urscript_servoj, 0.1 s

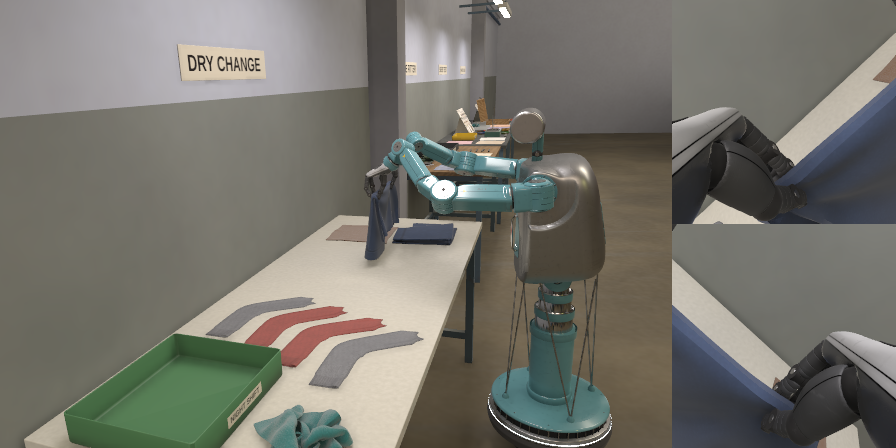R joints 102 13 -62 65 48 -86 44, 689 -93 1098, 9 0 -100, 100 0 9, 3, tips 14 32 125, 22 49 125, 1 50 126. L joints 95 8 -48 65 35 -92 37, 689 92 1096, 9 0 -100, -100 0 -9, 4, tips 14 -32 125, 21 -50 126, 3 -52 126. Torso joints 248. Base. Camera 91 2043 1539, 35 -90 -26, -93 -36 -5
servoj([1.7754, 0.2274, -1.0905, 1.1348, 0.8386, -1.4999, 0.7613]) # right
rq_move(247) # right
set_thumb([0.014, 0.032, 0.125]) # right
set_index([0.022, 0.049, 0.125]) # right
set_middle([0.001, 0.050, 0.126]) # right
servoj([1.6556, 0.1420, -0.8346, 1.1327, 0.6079, -1.6065, 0.6483]) # left
rq_move(245) # left
set_thumb([0.014, -0.032, 0.125]) # left
set_index([0.021, -0.050, 0.126]) # left
set_middle([0.003, -0.052, 0.126]) # left
set_torso([0.248])
set_base([0.000, 0.000, 0.0000])

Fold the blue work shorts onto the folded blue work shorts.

rq_move(255) # right
set_thumb([0.018, 0.065, 0.111]) # right
set_index([0.018, 0.028, 0.115]) # right
set_middle([0.005, 0.040, 0.120]) # right
servoj([1.6561, 0.1422, -0.8344, 1.1334, 0.6080, -1.6074, 0.6481]) # left
rq_move(255) # left
set_thumb([0.018, -0.066, 0.111]) # left
set_index([0.019, -0.030, 0.116]) # left
set_middle([0.005, -0.042, 0.120]) # left
set_base([0.000, 0.000, -0.0001])
